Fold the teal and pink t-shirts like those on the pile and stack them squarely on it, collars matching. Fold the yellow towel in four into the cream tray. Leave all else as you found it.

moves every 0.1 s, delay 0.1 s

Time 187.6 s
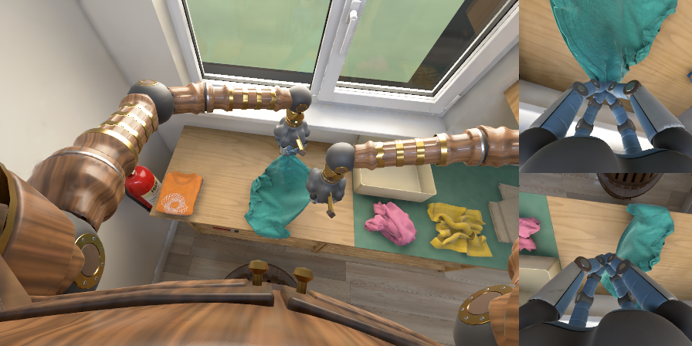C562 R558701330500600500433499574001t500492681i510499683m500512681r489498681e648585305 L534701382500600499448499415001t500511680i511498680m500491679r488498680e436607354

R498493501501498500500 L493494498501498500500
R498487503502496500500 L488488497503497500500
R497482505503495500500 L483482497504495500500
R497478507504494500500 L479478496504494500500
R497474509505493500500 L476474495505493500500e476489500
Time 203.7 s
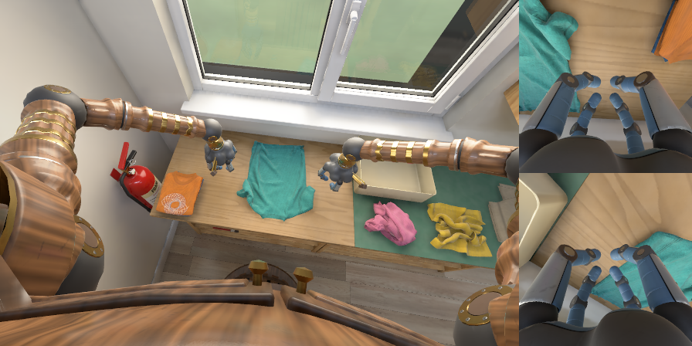C562 R587735365502600509401501512032t500474679i526500679m500525679r474500679e645599303 L463735385504600509420509440032t500526679i525500679m500474679r474500679e389599340

R506500479496502501500 L494500480496518502500
R506499480496501501500 L495500482497518503500e499500499
R505499482496501501500 L496499484497516502500e497506495
R504500484497502500500 L497499485497514502500e499503498
R502500487498501500500 L497499488498512502500e503498503
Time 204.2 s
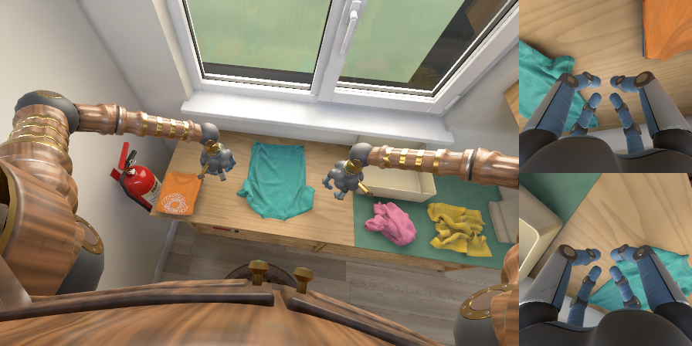C562 R590735353500600502401500515032t500474679i526500679m500525679r474500679e651600295 L460735374501600501404502472032t500526679i525500679m500474679r474500679e384600337

R501499491498501500500 L498500491499509501500e504497504
R500499495 L500500495499505500500
L500499497
hold
R500499499
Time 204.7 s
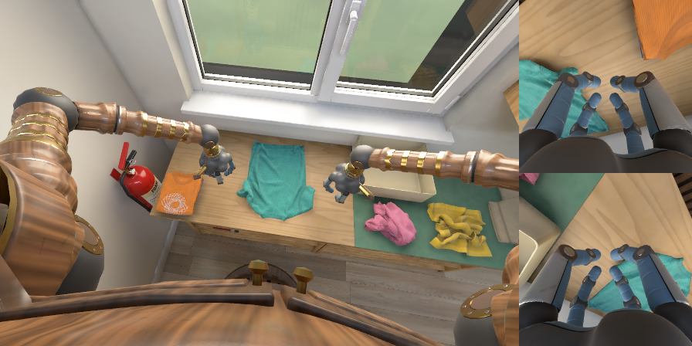C562 R591735351500600500401500516032t500474679i526500679m500525679r474500679e651600295 L459735372501600500402501481032t500526679i525500679m500474679r474500679e385599338

L500500498
R496499496500503500500 L504500495500498500500
R491499493500507500500 L509500491500496500500
R487500490500511500500 L513500486500494501500
R484501487500514500500 L516501483500493501500
R481503486500516500500 L518502482501493500500
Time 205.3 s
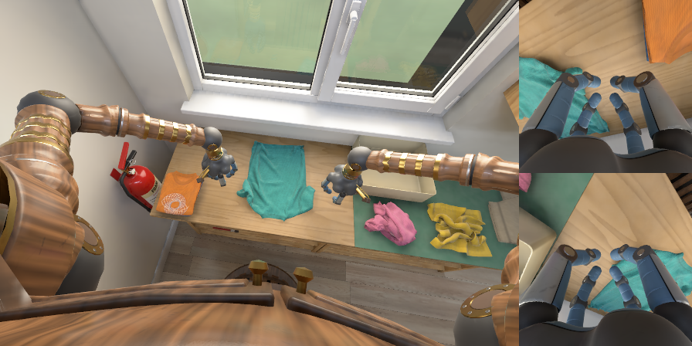C562 R587735349500600500403500526032t500474679i526500679m500525679r474500679e651602293 L463735369500600500403500476032t500526679i525500679m500474679r474500679e386601337

R480504486500518500500 L520503481501492500500
R478505487500518500500 L520505482500491500500e511515500
R478506489500518500500 L521506482500491500500e513516500
R479507490500518500500 L520507484500491500500e513517499
R479508490500518500500 L520508485500491500500
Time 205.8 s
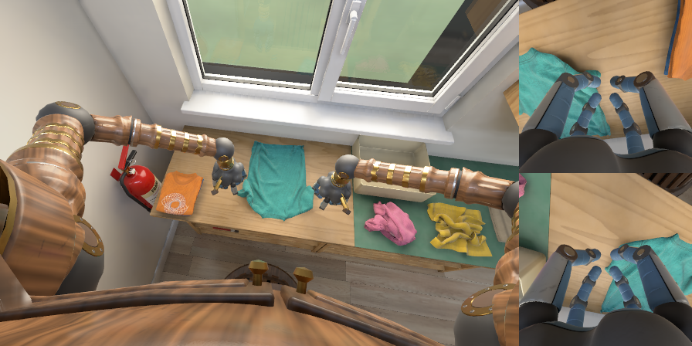C562 R575738342500600500420500560032t500474679i526500679m500525679r474500679e647616288 L475738359500600500409500459032t500526679i525500679m500474679r474500679e391611336

R478509491500518500500 L519509486500491500500
R479509493500518500500 L520510486500491500500
R479510494500518500500 L520510487500492500500
R479512495501518500500e483523496 L520511489500492500500
R477516496501518500500 L521515490
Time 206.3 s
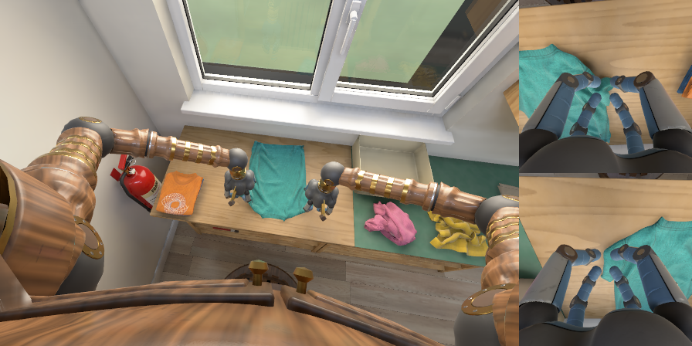C562 R565743338499600499442500582032t500474679i526500679m500525679r474500679e641627284 L485743352499600500416499445032t500526679i525500679m500474679r474500679e397619335

R477519498500516500500 L521520490501498500500
R483521498500512500500 L515522493
R491521498501509500500 L508521496e515511498
R496519499501505500500 L503518498
R499515499 L501515499
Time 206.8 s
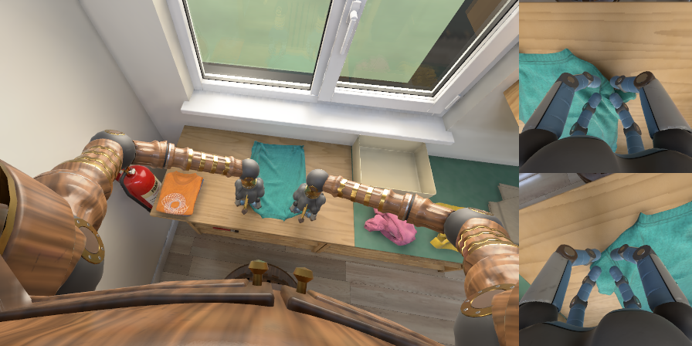C562 R555755337500600500468500595032t500474679i526500679m500525679r474500679e630640281 L494755349499600500419499441032t500526679i525500679m500474679r474500679e408630332

R500509499 L500510499
R500504499 L499504499
hold
hold
Rt500503500i498500500m500498500r502500500 Lt500497500i497500500m500503500r502500500
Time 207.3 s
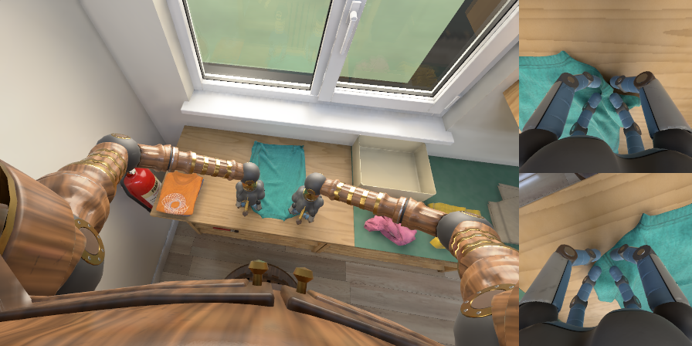C562 R555758338500600500468500595031t500474679i526500679m500525678r475500679e629641281 L494758349499600501419500441032t500526679i525500679m500475679r475500678e409631332

Rt500505500i496500500m500496500r504500500 L500501499t500495500i495500500m500505500r504500500
R500500500t500505500i496500500r504500500 Lt500495500i495500500m500505500
Rt500505500i496500500m500496500r504500500 Lt500495500i495500500m500505500r504500501
Rt500505500i496500500m500496500r504500500 Lt500495500i495500500m500505500r504500501
Rt500505500i496500500m500496500r504500500 Lt500495500i495500500m500506500r504500500
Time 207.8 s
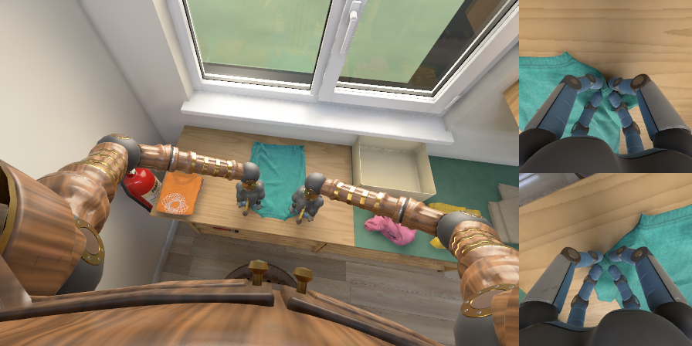C562 R555758338500600500468500595020t500481679i522500679m500521679r480500679e629641281 L494758349500600501419500441020t500519679i520500679m500480679r479500679e409631332

Rt500505500i495500500m500495500r504500500 L499501499t500495500i495500500m500506500r505500500
Rt500505500i495500500m500495500r504500500 Lt500495500i494500499m500507499r505500500
Rt500505500i495500500m500495500r504500500 Lt500494500i493500499m500507499r505499500
R500500499t500506500i495500500m500495500r505500500 Lt500494499i498500499m500508499r506499500
Rt500506500i495500500m500494500r505500500 Lt500496498i495500498m500505498r503499499
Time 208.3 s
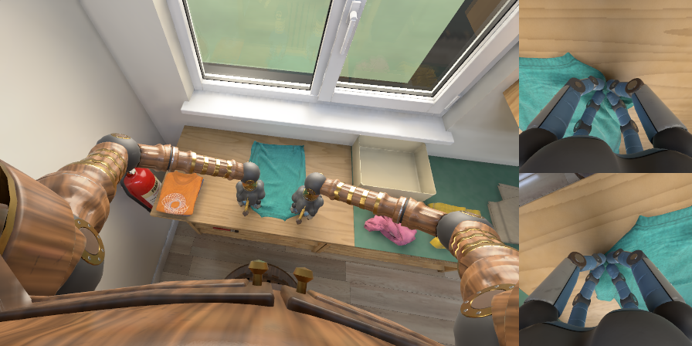C562 R555758338499600500468500595007t500488680i515500679m500515679r485500679e629641281 L494758349500600501419500441009t500514681i516500681m500485681r484500680e409631332

Rt500507499i494500500m500494499r506500500 Lt500486492i480500489m500519489r518500490
Rt500509499i493500499m500493499r507500499 Lt500477485i466500479m500532478r531500479
Ri492500499m500497499r502499499 Lt500471480i459500470m500540469r539500471
R500502499t500504497i490500500
Ri489500499
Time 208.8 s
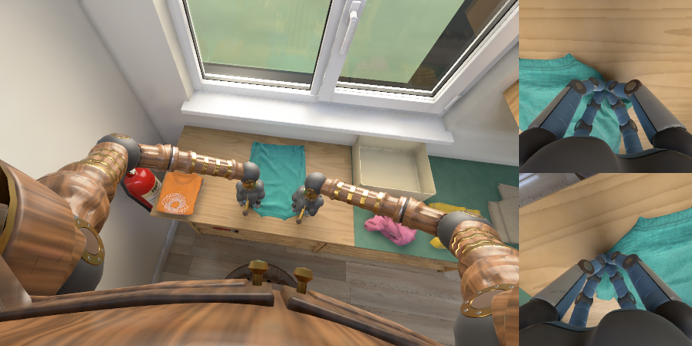C562 R555758338499600500468500595001t500492683i513500682m499513681r486501681e629641281 L494758349500600501419500441005t500512680i514499680m501488680r486501679e409631332

Rt500512494i487500492m501488494r512499494
Rt500524488i474500480m501475484r526500485
Rt500533481i462499468m501464473r536500474
Rt500534478i459499465m501462470r538500470
Ri459499466
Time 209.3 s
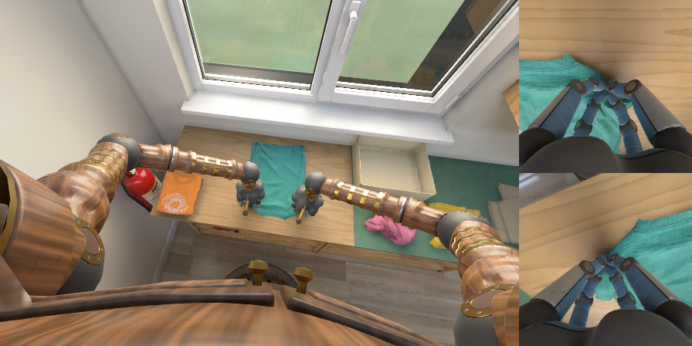C562 R554758338499600500468500595000t500493682i510501681m500510679r489501679e629641282 L494758349500600501419500441005t500512680i514499680m501488680r487501679e409631332

hold
R501502500i459498467 L500502499
hold
R500502501
L500502500
L501502500
hold
R500502501
